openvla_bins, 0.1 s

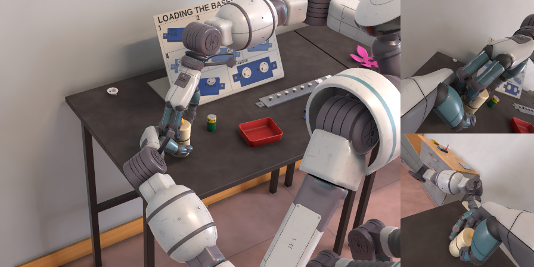R -50 -18 1859, -4 79 61, -55 49 -67, 46, tips 20 25 153, 30 91 155, 5 91 154. L -60 26 1890, 65 7 76, 64 48 -59, 47, tips 22 -25 153, 30 -91 154, 6 -93 154. Camera 1214, 4 -79 -61

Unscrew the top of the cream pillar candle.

128 128 128 128 117 120 96 128 125 128 128 130 128 128 130 128 128 128 128 128 128 128 68 128 128 128 128 128 128 128 128 128
